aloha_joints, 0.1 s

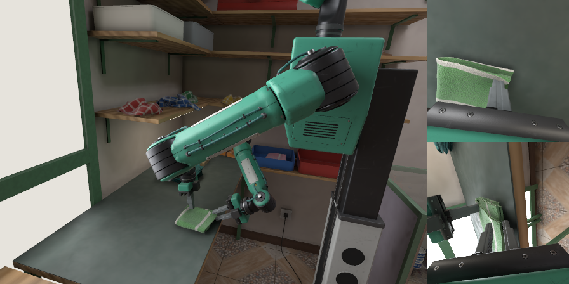R joints 45 7 -130 99 -17 -103 36, 358 8 828, 87 2 -50, -50 -1 -87, 20. L joints 58 13 -99 80 70 -72 -106, 479 -7 833, -16 0 -99, 3 -100 0, 0. Torso joints 825. Base. Camera 141 830 1387, 28 -92 -28, -95 -30 5
[1.017, 0.230, -1.737, 1.404, 1.216, -1.264, -1.848, 0.00, 0.789, 0.119, -2.261, 1.731, -0.297, -1.792, 0.633, 0.18, 0.825, 0.000, 0.000, 0.000]

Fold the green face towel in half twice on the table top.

[1.015, 0.230, -1.737, 1.402, 1.216, -1.262, -1.849, 0.01, 0.787, 0.115, -2.263, 1.727, -0.300, -1.798, 0.632, 0.12, 0.825, 0.000, 0.000, 0.000]
